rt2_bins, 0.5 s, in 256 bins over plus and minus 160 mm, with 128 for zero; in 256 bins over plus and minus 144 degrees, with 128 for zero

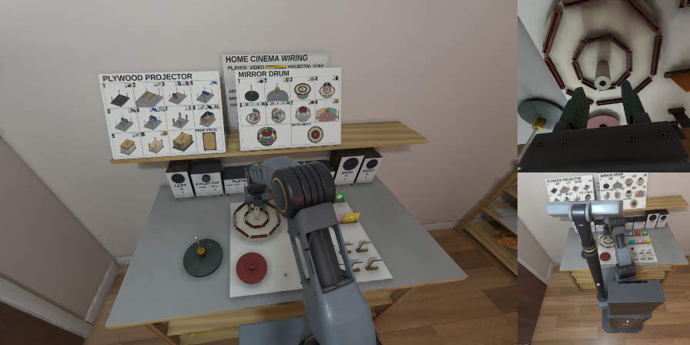R 567 112 111, 1 0 -100, 1 -100 0, 48. Base. Head -6 39. Camera 25 158 740, 77 -8 -63, -10 -100 0

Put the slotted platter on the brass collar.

0 135 129 100 128 128 128 152 128 128 128 128 128
